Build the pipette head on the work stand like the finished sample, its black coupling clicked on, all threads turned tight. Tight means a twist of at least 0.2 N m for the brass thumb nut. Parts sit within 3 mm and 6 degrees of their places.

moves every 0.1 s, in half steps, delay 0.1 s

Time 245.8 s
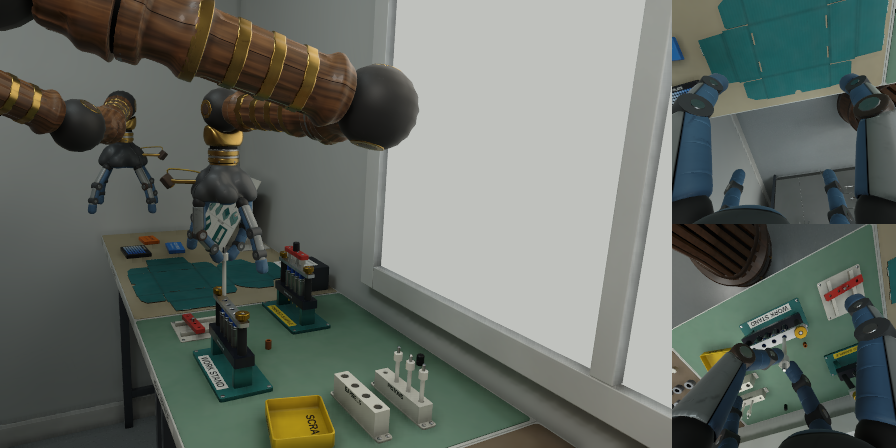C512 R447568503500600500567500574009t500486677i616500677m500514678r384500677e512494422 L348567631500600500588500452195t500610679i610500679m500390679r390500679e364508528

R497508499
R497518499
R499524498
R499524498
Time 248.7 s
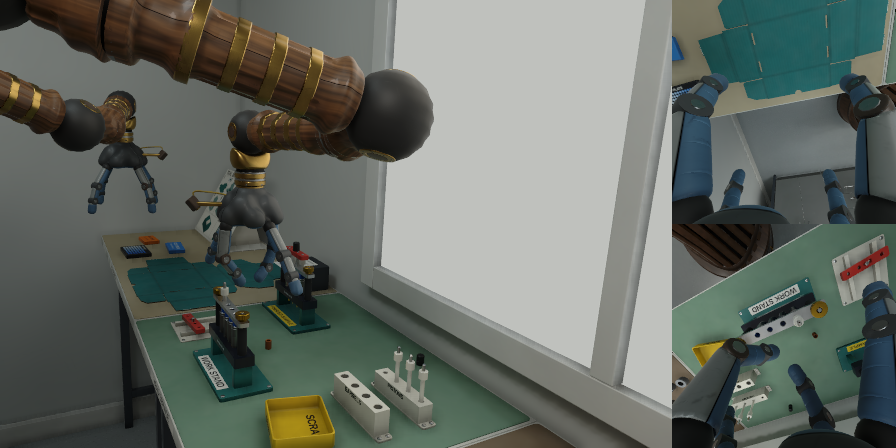C512 R463577498500600500567500574026t500477678i636500666m500523678r364500666e515496408 L348567631500600500588500452195t500610679i610500679m500390679r390500679e364508528

R593516464e508496441
R592520465e507494443
R592520467e505494448
R592520467r499500499e502498456
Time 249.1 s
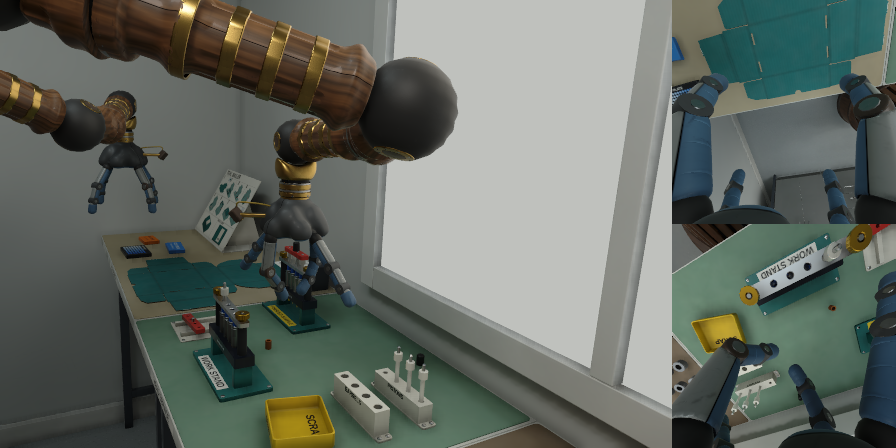C512 R485581490500600500567500574028t500476679i645500658m500523678r355500658e518494392 L348567631500600500588500452195t500610679i610500679m500390679r390500679e364508528

R593522464i501500499e501498459
R592524465e499500466
R592524467e499500470
R590524468e498500475
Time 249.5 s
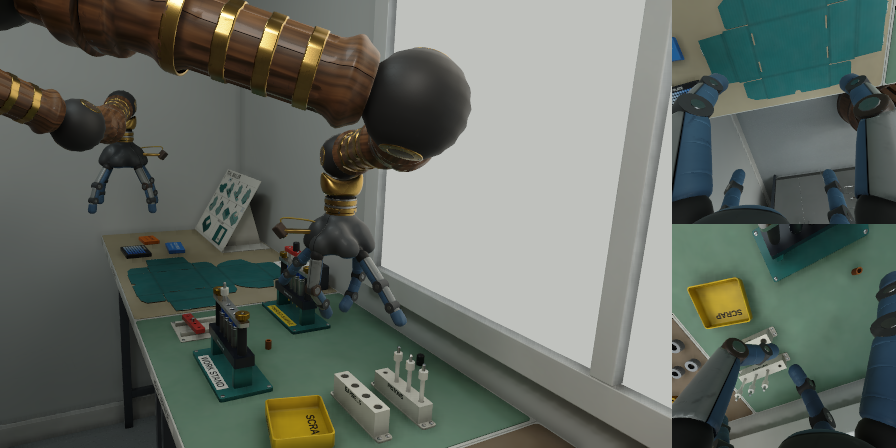C512 R506587483500600500567500574028t500476679i646500658m500523678r354500658e518494381 L348567631500600500588500452195t500610679i610500679m500390679r390500679e364507528

R590526466e497506482
R586528467e497506488
R567528475
R543522483
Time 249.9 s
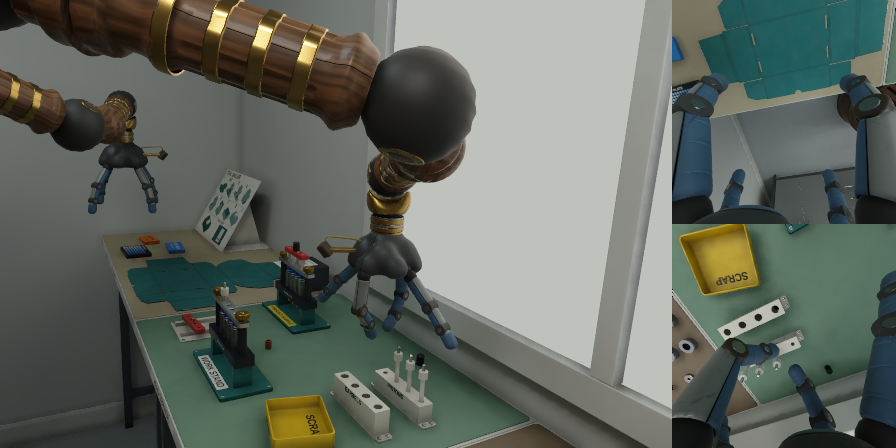C512 R529594475500600500567500574028t500476679i646500657m500523678r354500657e518494375 L348567631500600500588500452195t500610679i610500679m500390679r390500679e363508528

R518512491
R505504496
hold
hold
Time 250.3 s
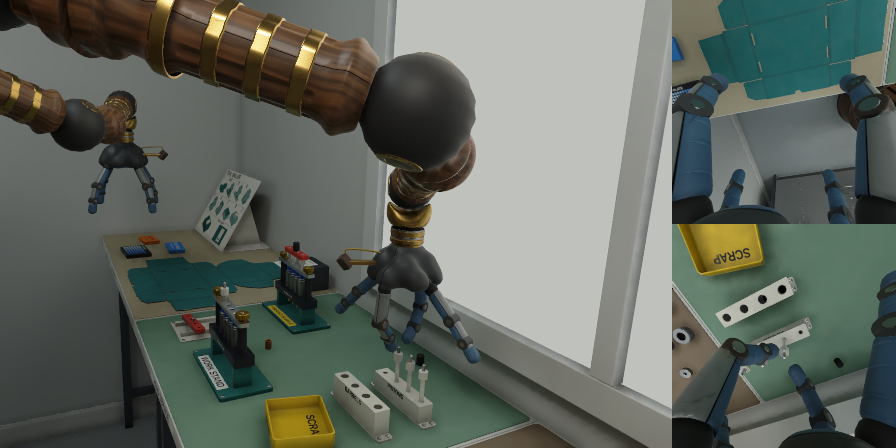C512 R533597474500600500567500574028t500476679i646500657m500523678r354500657e517496374 L348567631500600500588500452195t500610679i610500679m500390679r390500679e363508528

hold
hold
R497510499
R496522500t500502500m500498500
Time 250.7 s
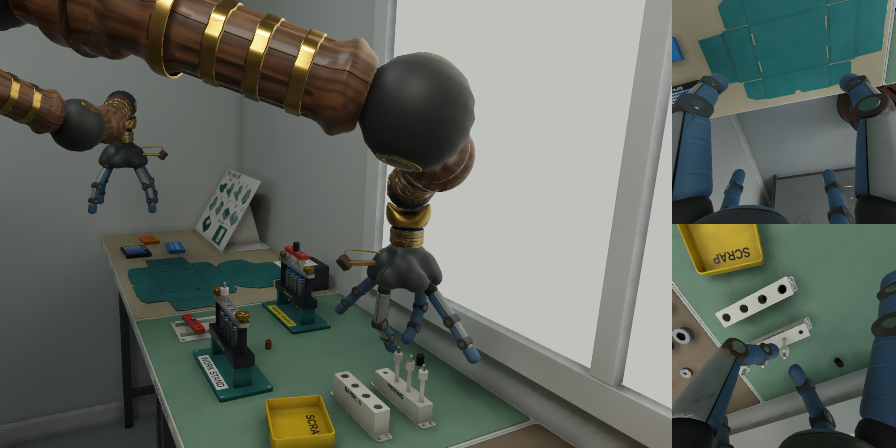C512 R533597474500600500567500574028t500476679i646500657m500523678r354500657e517496374 L348567631500600500588500452195t500610679i610500679m500390679r390500679e363508528

R496528502t500505500m500496500
R498526501
R496514500t500505500m500496500
R496502500t500505500m500495500
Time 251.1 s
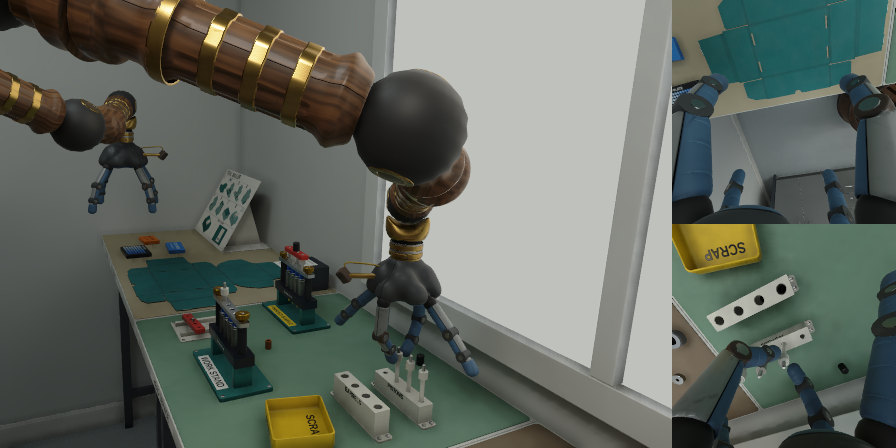C512 R533603474500600500567500574019t500481679i646500657m500520679r354500657e516500376 L348567631500600500588500452195t500610679i610500679m500390679r390500679e363508528

Rt500505500
Rt500505500m500495500
Rt500501499m500498499
R497494499t500509494i496500503m500485491r504500503
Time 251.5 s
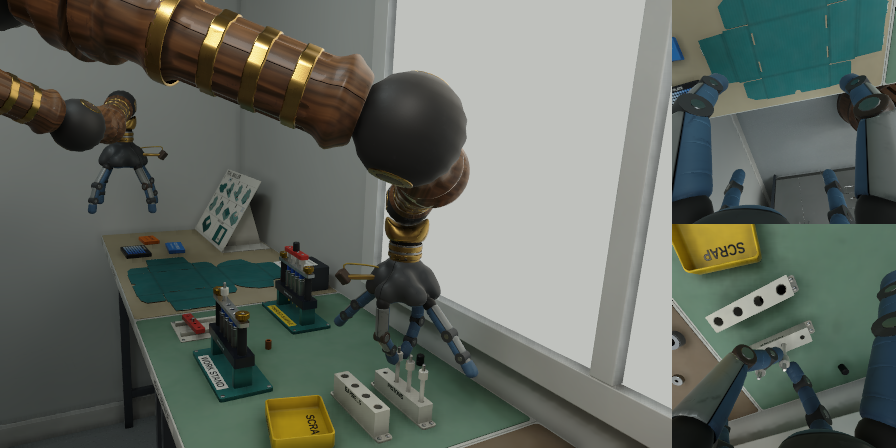C512 R533603474500600500567500574013t500485680i646500657m500517680r354500657e516500376 L348567631500600500588500452195t500610679i610500679m500390679r390500679e364508528

R497474499t500518488i493500506m500473482r507500506e506482504
R496446500t500524484i492500506m500466475r508500506
R487420501i492500506m500468476r508500506
R474406506i492500506r508500506e512454497
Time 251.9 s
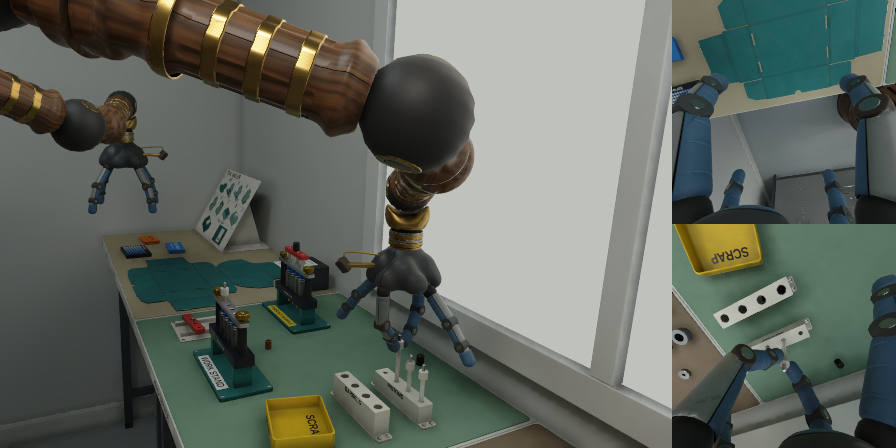C512 R533596474500600500567500574009t500487678i639500663m500515678r361500663e517496375 L348567631500600500588500452195t500610679i610500679m500390679r390500679e363508528

R451412511i492500505m500468477r508500505
R428424519i492500505r508500505
R411442525i492500505r508500505e507482527
R404454528i492500505r508500505e506486532
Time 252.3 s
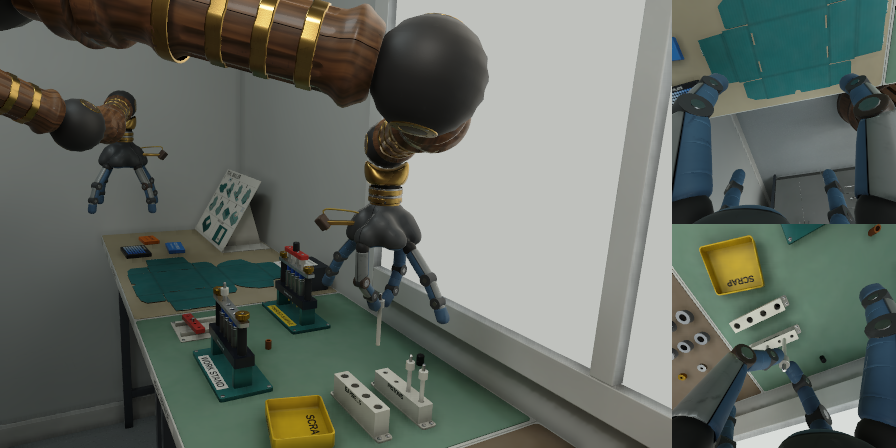C512 R518576478501600500567499574009t500486678i628500670m500515678r372500670e520486375 L348567631500600500588500452195t500610679i610500679m500390679r390500679e363508528

R399464528i492500505r508500505e505494543
R397470529i491500504r509500504e504500546
R395476530i492500504r508500504e502504553
R394480530e501506560
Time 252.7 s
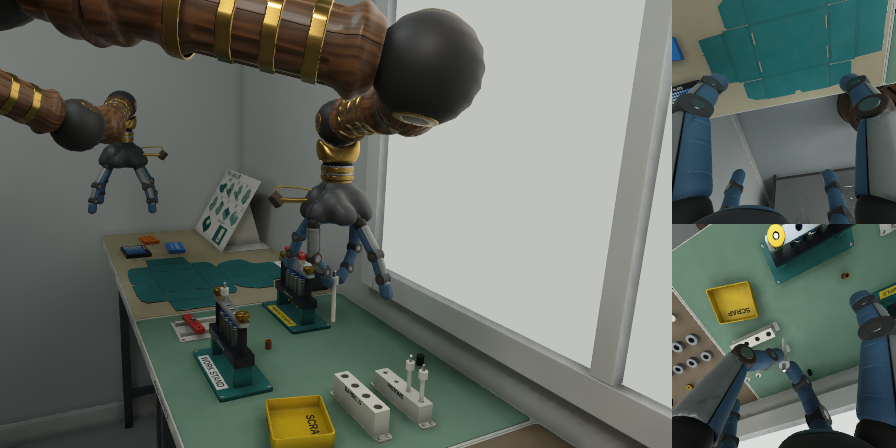C512 R499570484501600500567499574009t500486678i619500675m500515678r381500675e520485381 L348567631500600500588500452195t500610679i610500679m500390679r390500679e363508528

R394482530e499508565
R394484530e495508573
R393486528e492514575
R393488528e489514578
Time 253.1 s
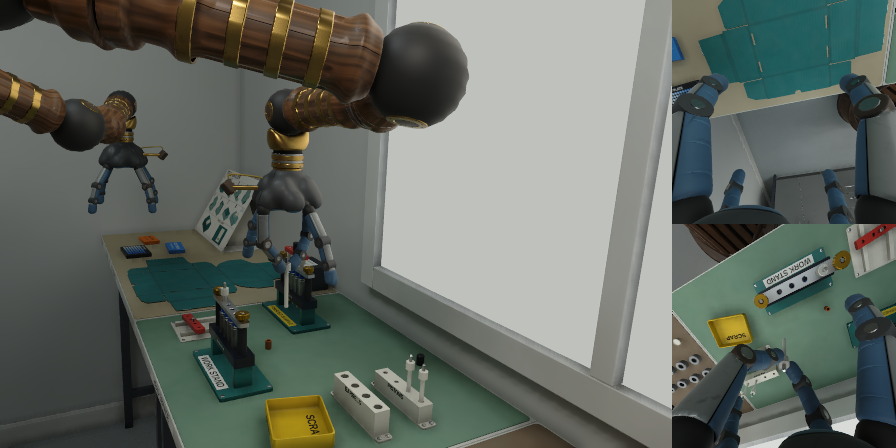C512 R476567490501600500567499574009t500486678i616500677m500515678r384500677e520486394 L348567631500600500588500452195t500610679i610500679m500390679r390500679e364508528

R395490530e485514584
R399492528e482514583
R422502521e483516563
R451510513e486516540
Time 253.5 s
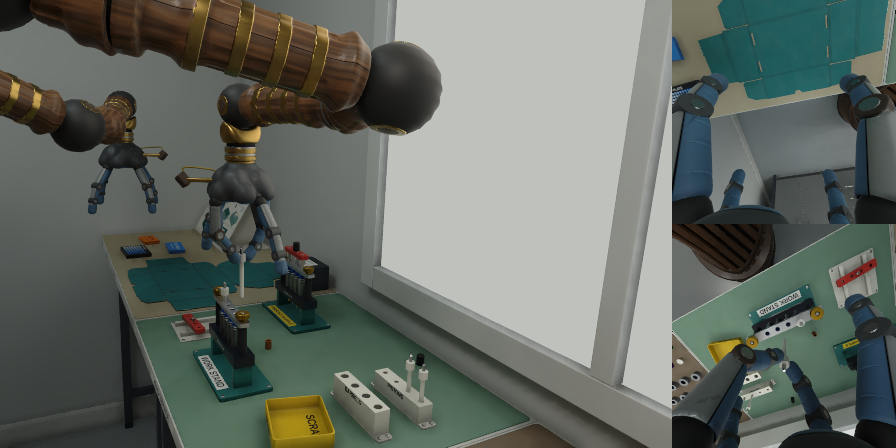C512 R454565497501600500567500574009t500486678i616500677m500515678r384500677e517488411 L348567631500600500588500452195t500610679i610500679m500390679r390500679e364508528

R476510503e492512518
hold
hold
hold
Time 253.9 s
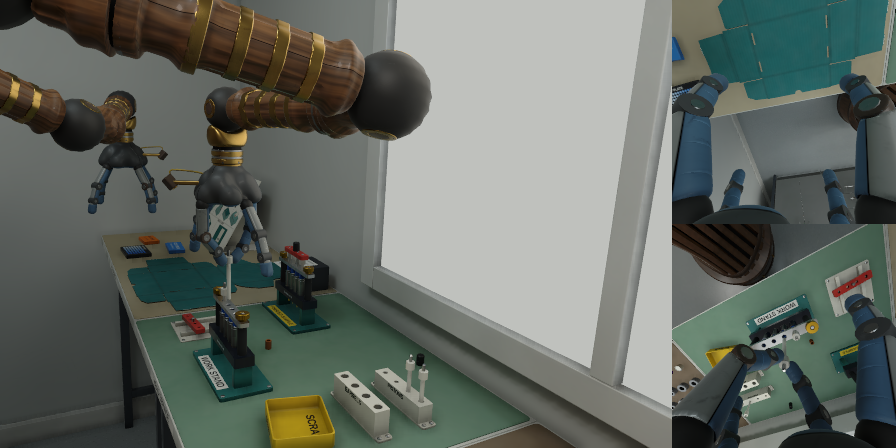C512 R450567498501600500567500574009t500486678i616500677m500515678r384500677e515490417 L348567631500600500588500452195t500610679i610500679m500390679r390500679e364507528

hold
hold
R496508500
R496518500
R497524499
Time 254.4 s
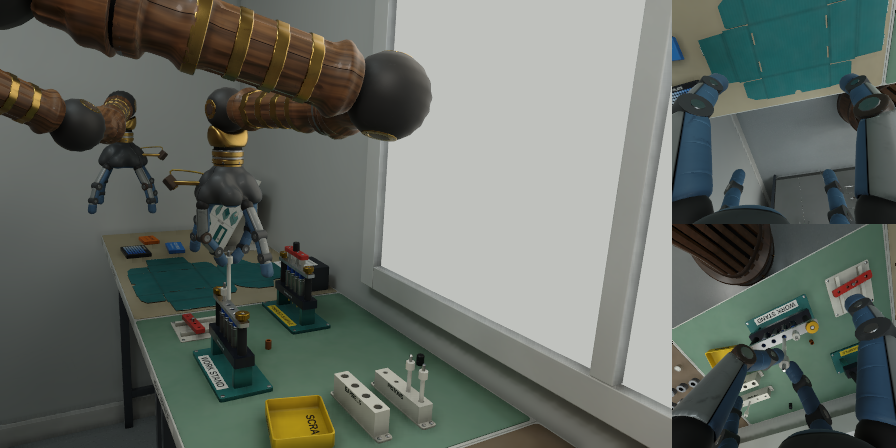C512 R450569498500600500567500574009t500486678i616500677m500515678r384500677e514492416 L348567631500600500588500452195t500610679i610500679m500390679r390500679e364507528

R499526498
R499530498
R499532498
R497534497
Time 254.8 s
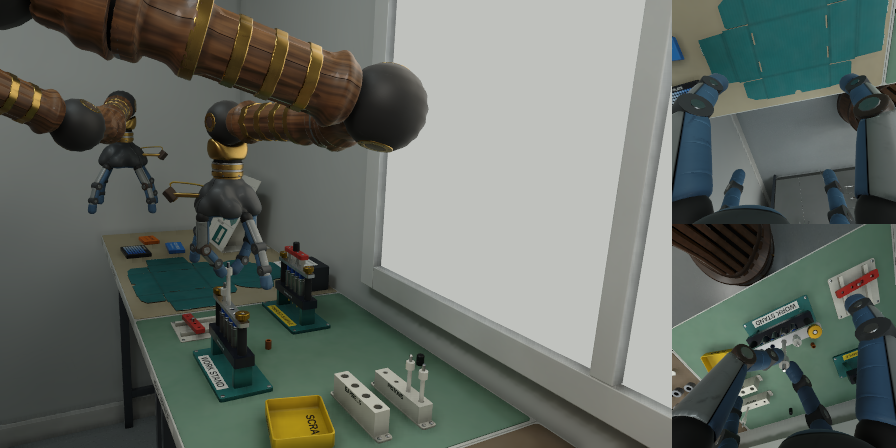C512 R450574498500600500567500574009t500487678i616500677m500515678r384500677e514494416 L348567631500600500588500452195t500610679i610500679m500390679r390500679e364507528

R497536497e494518502
R499538498e496514502
R499538498
R499536498
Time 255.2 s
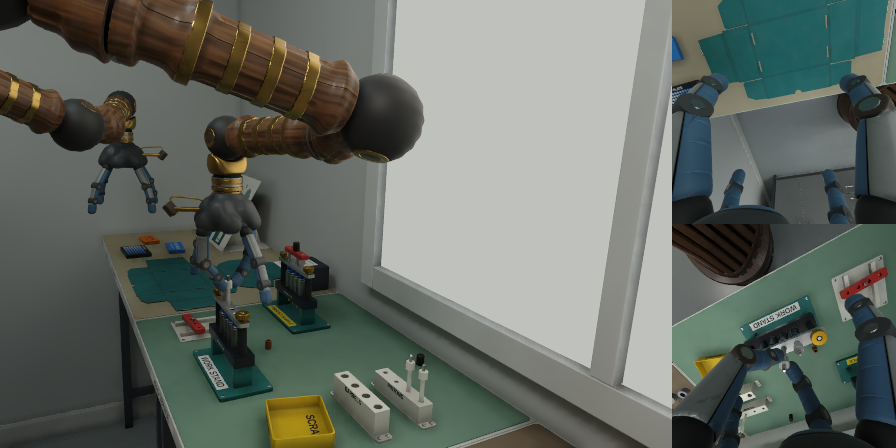C512 R450581498500600500567500574009t500487678i616500677m500515677r384500677e513498416 L348567631500600500588500452195t500610679i610500679m500390679r390500679e364508528

R497532499
R497522499
hold
hold
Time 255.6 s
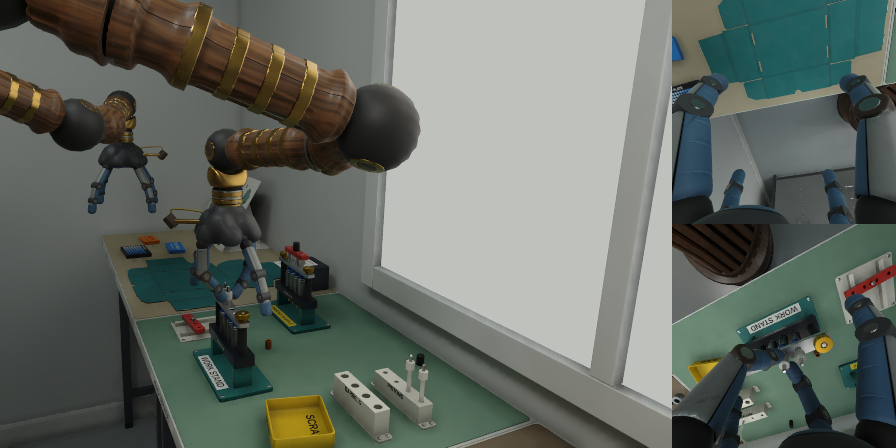C512 R450586498500600500567500574009t500487677i616500677m500515677r384500677e512500416 L348567631500600500588500452195t500610679i610500679m500390679r390500679e364507528

R499512498
R499510498t500517490m500475484
R499506498t500506497m500491495
R498500496t500499500m500501500
R498500496t500499500m500501500
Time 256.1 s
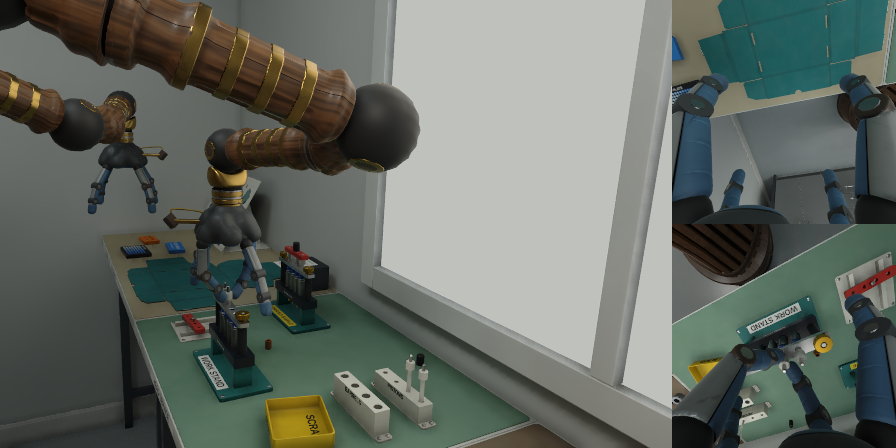C512 R450586498500600500567500574010t500486678i616500677m500516678r384500677e512500416 L348567631500600500588500452195t500610679i610500679m500390679r390500679e363508528

Rt500498500m500501500
Rt500498499m500502499
R499496498t500498499
R501478497
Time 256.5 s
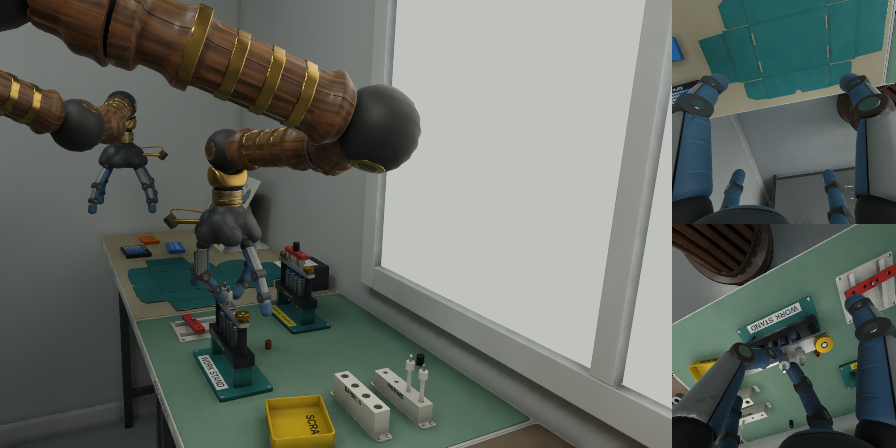C512 R450586498500600500567500574014t500484678i616500677m500518678r384500677e512501416 L348567631500600500588500452195t500610679i610500679m500390679r390500679e364508528

R507458495t500496500i504500498m500503500r496500498e510474498
R533456485t500495501i516500491m500504501r484500491e518466475
R565464474t500495501i520500489r480500489e522470448
R589474464t500497501i520500488m500503501r480500488e523472428
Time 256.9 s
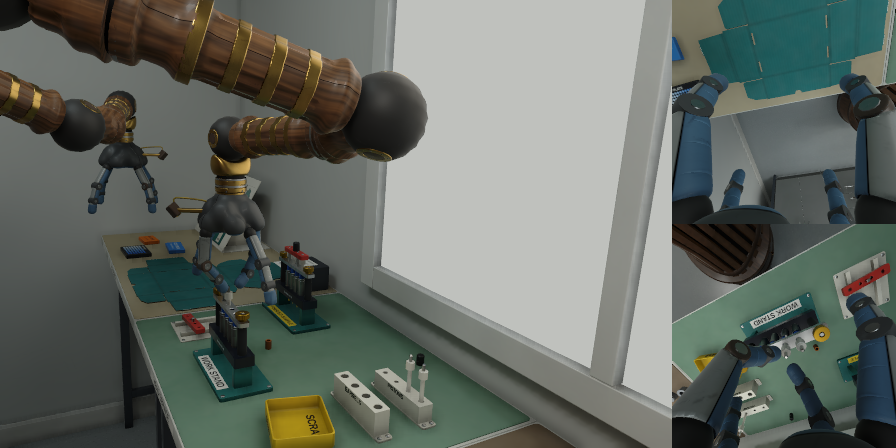C512 R453579497501600500567499574021t500480678i620500675m500520677r380500675e514496413 L348567631500600500588500452195t500610679i610500679m500390679r390500679e364508528

R598484460i515500490m500502501r485500489e520474423
R602492459i510500492r490500492e515478425
R603498460e512478428
R601500461500500500500i504500496e506482435
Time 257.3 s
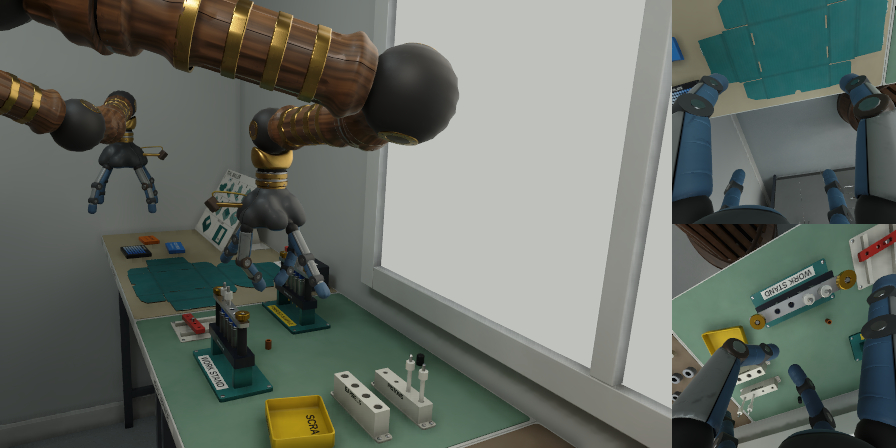C512 R474576489500600500567500574027t500477678i642500661m500523678r359500662e519490395 L348567631500600500588500452195t500610679i610500679m500390679r390500679e364508528

R600500459t500499500r497500497e503486438
R600504459i502500498e501488444
R601506461i504500496e499490455
R601508461r496500497e498494462
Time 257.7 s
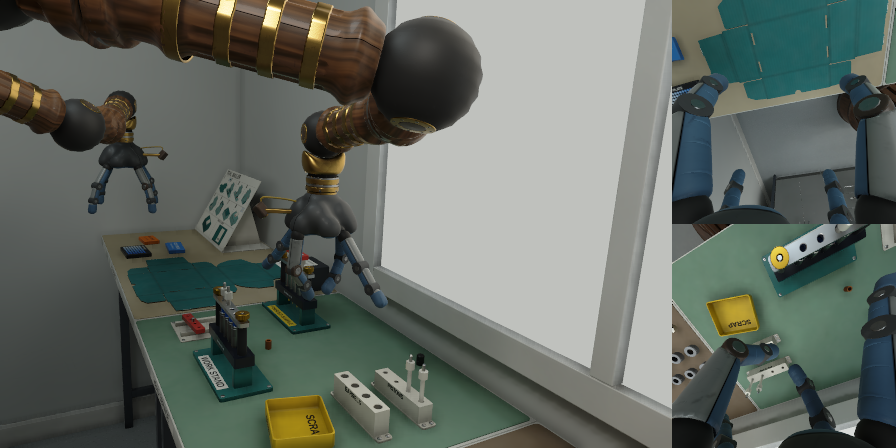C512 R497577480499600501567500574028t500476678i642500661m500523678r357500660e520486379 L348567631500600500588500452195t500610679i610500679m500390679r390500679e364508528

R598514460e497496467
R596522461r497500497e496502474
R595530463e495510483
R586548467e494522491
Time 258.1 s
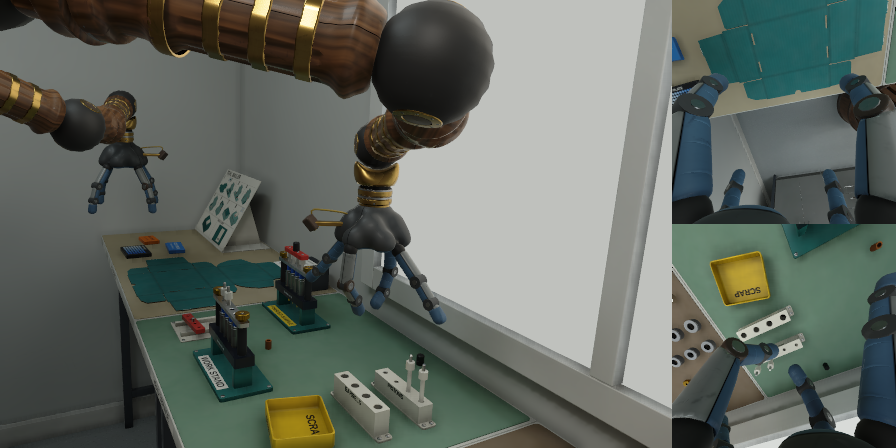C512 R520580472499600500567500574028t500476678i643500660m500523678r354500657e519485370 L348567631500600500588500452195t500610679i610500679m500390679r390500679e363507528

R572560471e494530502
R544560482e494530507
R520552490
R503530497
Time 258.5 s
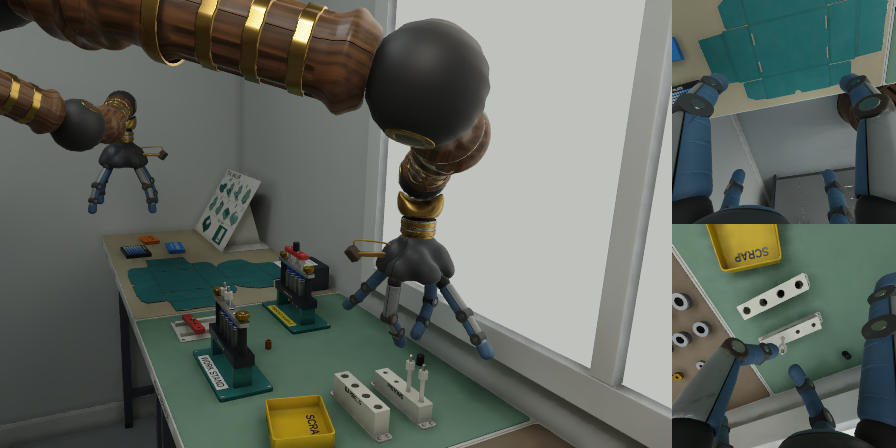C512 R537592466499600500567501574028t500476678i643500660m500523678r354500657e518490367 L348567631500600500588500452195t500610679i610500679m500390679r390500679e363508528

R496510500
hold
hold
hold
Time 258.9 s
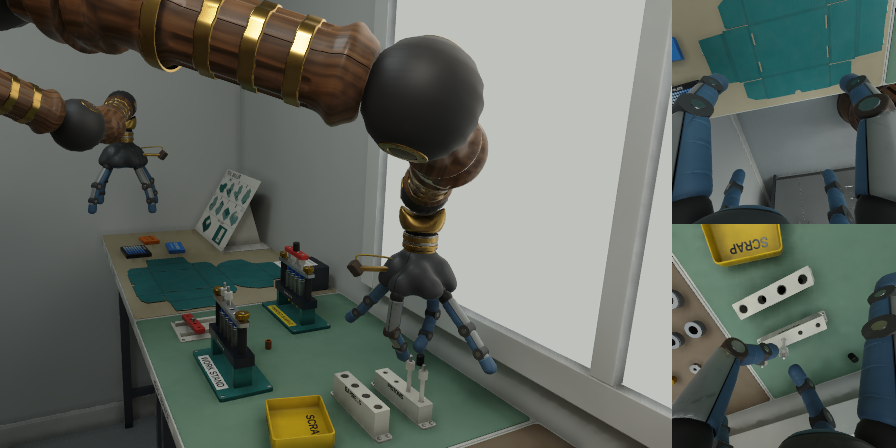C512 R537597466500600500567500574028t500476678i643500660m500523678r354500657e517493368 L348567631500600500588500452195t500610679i610500679m500390679r390500679e363508528

R497510499
R497522499t500502500i503500497m500498500
R497528499t500504500m500496500
R496526500
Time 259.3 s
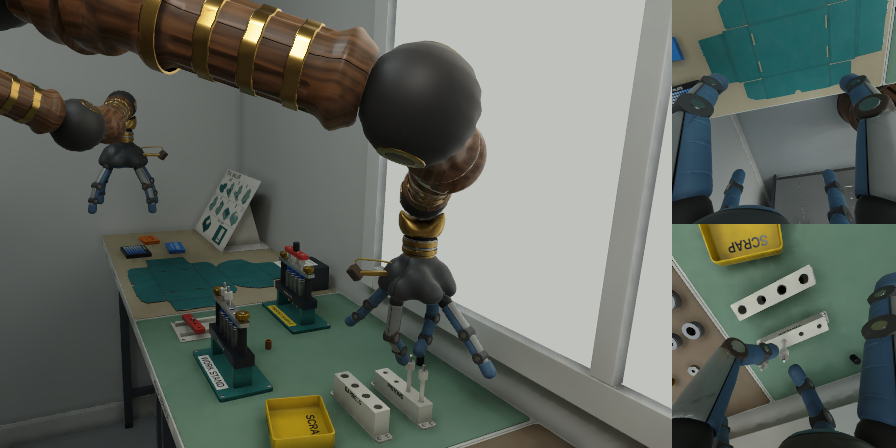C512 R538600466500600500567500574027t500476678i643500660m500523678r354500657e517494368 L348567631500600500588500452195t500610679i610500679m500390679r390500679e363508528

R496516500t500504500m500496500
Rt500504500m500496500
Rt500504500m500496500
Rt500504500m500495500
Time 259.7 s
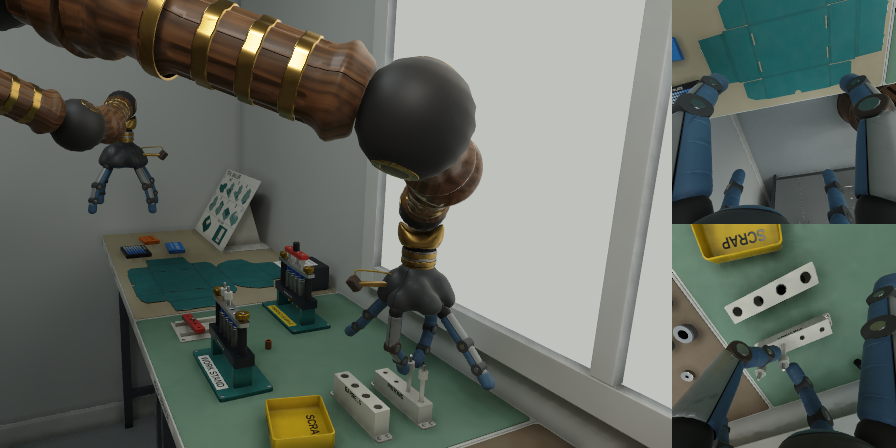C512 R537604466500600500567500574016t500482679i642500661m500518679r354500657e516497369 L348567631500600500588500452195t500610679i610500679m500390679r390500679e363508528

Rt500504500m500495500
R497492499t500503498m500494497r501500501
R497472499t500512492i501500499m500481488r506500505
R496446500t500521485i497500503m500469477r507500506e510468503
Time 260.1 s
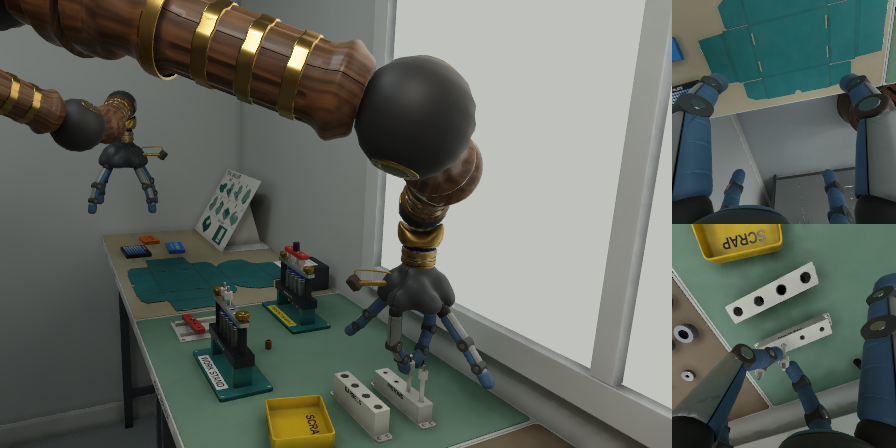C512 R537602466500600500567500574012t500484679i642500661m500515679r354500658e516496368 L348567631500600500588500452195t500610679i610500679m500390679r390500679e363508528

R486420503t500523484i493500505m500468475r508500506
R473406507t500523485i492500506m500468476r508500506
R448410515i492500506r508500506e510460509
R425424522i492500505r508500505e510466520
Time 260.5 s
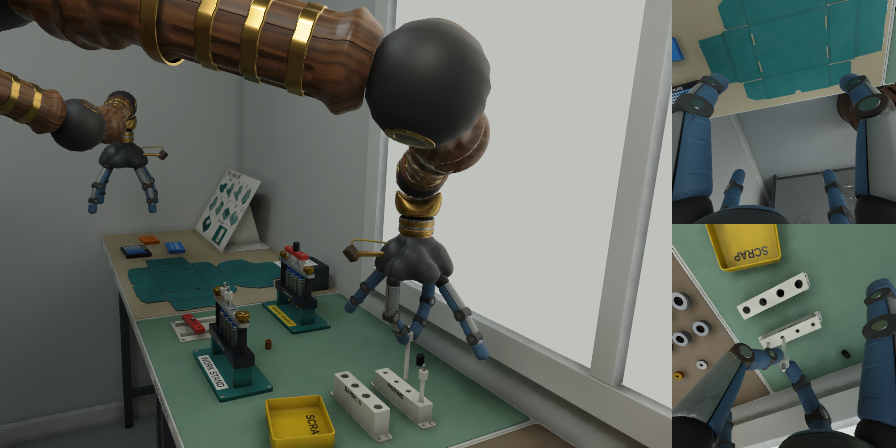C512 R535588467500600501567499574009t500485677i635500666m500514678r363500664e518488366 L348567631500600500588500452195t500610679i610500679m500390679r390500679e363508528

R410442528r508500505e509478527
R402456531i497500502r508500505e507490534
R397464533i494500503r508500505e507494545
R394470532r509500505e507498549
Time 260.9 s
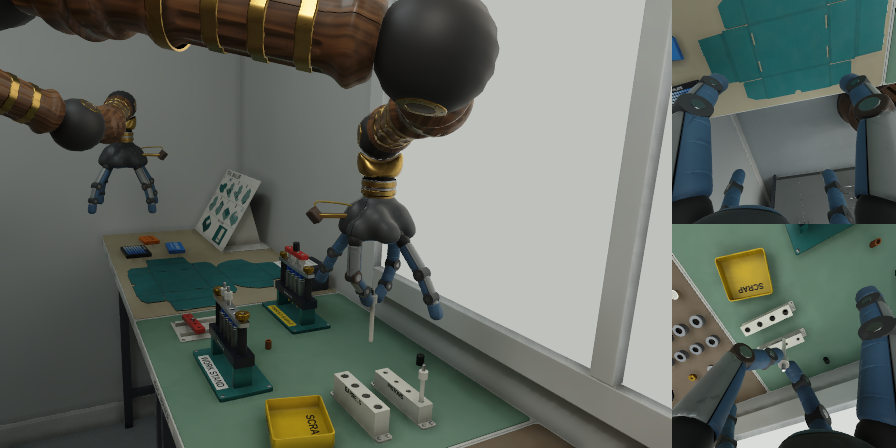C512 R517574472501600501567499574009t500485677i628500671m500514678r372500671e520482369 L348567631500600500588500452195t500610679i610500679m500390679r390500679e363507528

R394476532i496500502r508500504e505506554
R394480532i496500502r506500503e503508561
R392484533i495500502r505500502e502508568
R392486531e500510574
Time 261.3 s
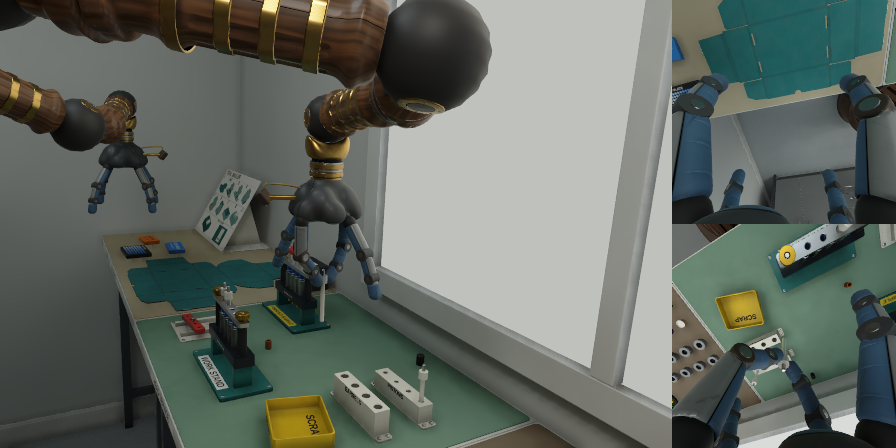C512 R494569479501600500567499574009t500485677i622500674m500514678r382500676e521482379 L348567631500600500588500452195t500610679i610500679m500390679r390500679e363507528

R392486533e497516577
R392486533i497500501e493514585
R392488533e489512591
R398494531
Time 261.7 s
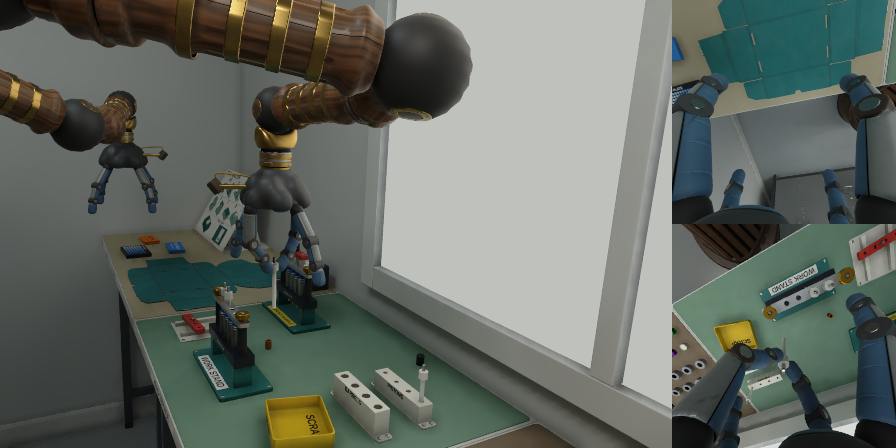C512 R471566487500600500567500574009t500485677i617500676m500514678r385500677e520484395 L348567631500600500588500452195t500610679i610500679m500390679r390500679e364508528

R421504523
R450510514
R476508505
R491502499
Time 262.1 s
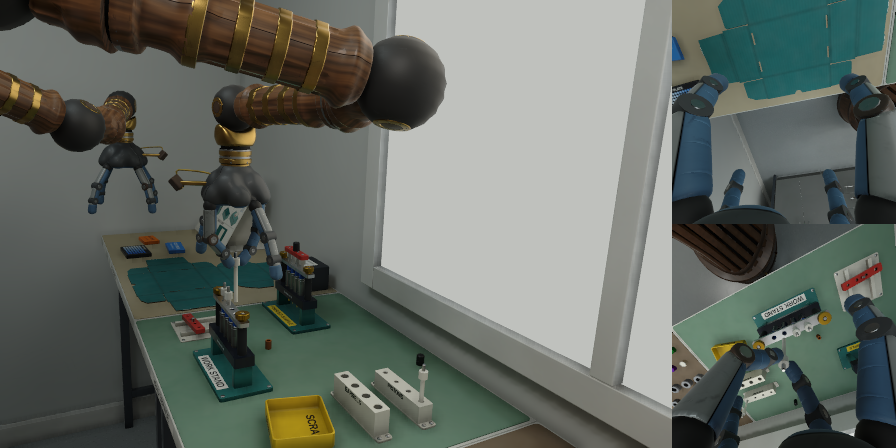C512 R454567492500600500567500574009t500485677i615500677m500514678r385500677e517487410 L348567631500600500588500452195t500610679i610500679m500390679r390500679e364508528

hold
hold
hold
hold
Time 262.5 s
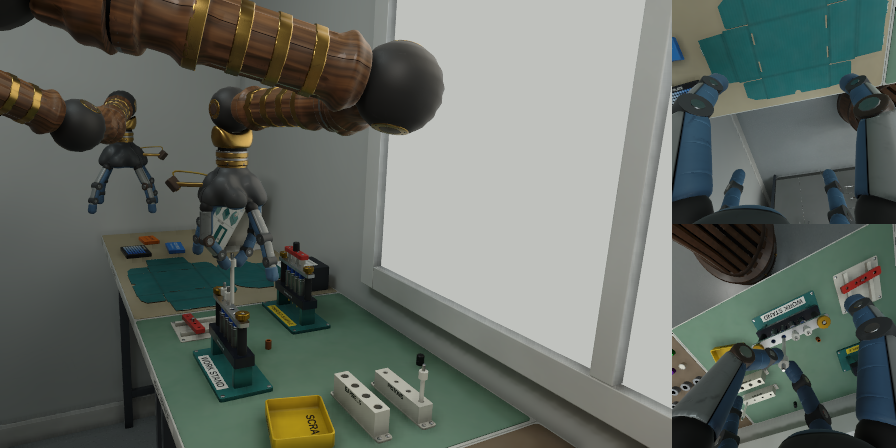C512 R453567492500600500567500574009t500485677i615500677m500514678r385500677e517488410 L348567631500600500588500452195t500610679i610500679m500390679r390500679e364508528

R497510499
R497520499
R497524499
R497524499e495508509
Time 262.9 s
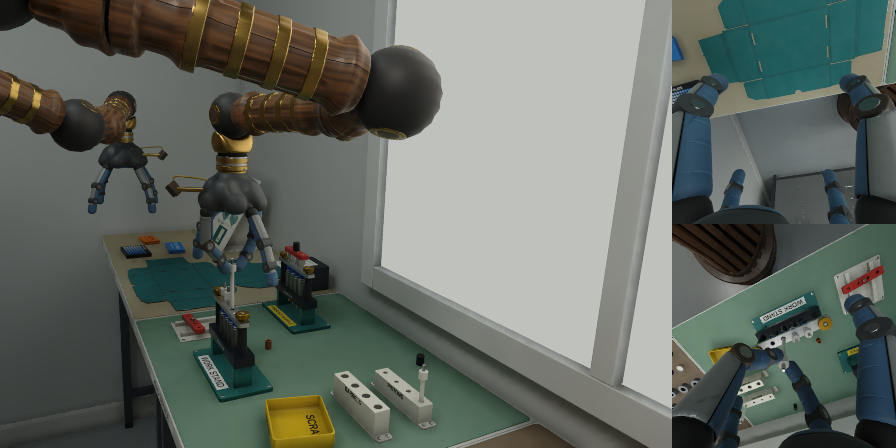C512 R453571492500600500567500574009t500485677i615500677m500514678r385500677e516490410 L348567631500600500588500452195t500610679i610500679m500390679r390500679e364508528

R497528497
R497530499
R497532499
R498538496
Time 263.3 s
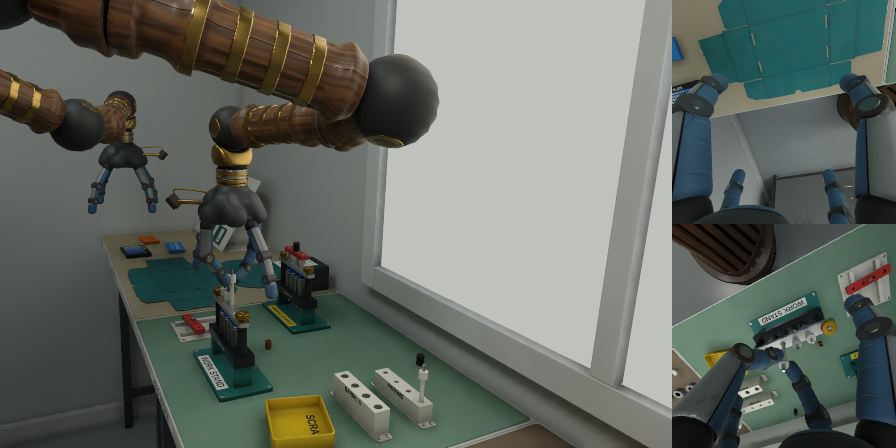C512 R453577492500600500567500574009t500485677i615500677m500513677r385500677e516493410 L348567631500600500588500452195t500610679i610500679m500390679r390500679e364507528

R499542498
R499542498
R499540498m499469478
R499538498e493514509
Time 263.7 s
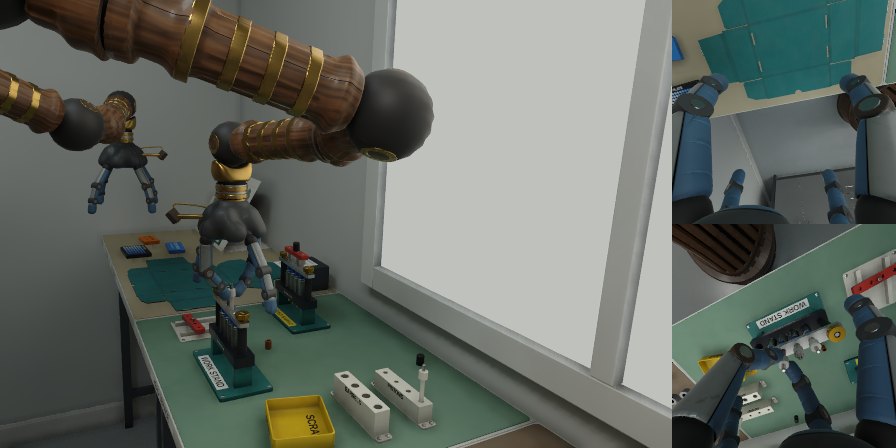C512 R453584492500600500567500574009t500485677i615500677m500513677r385500677e515496410 L348567631500600500588500452195t500610679i610500679m500390679r390500679e363507528

R498526496e495508509
Rm500468477
hold
hold
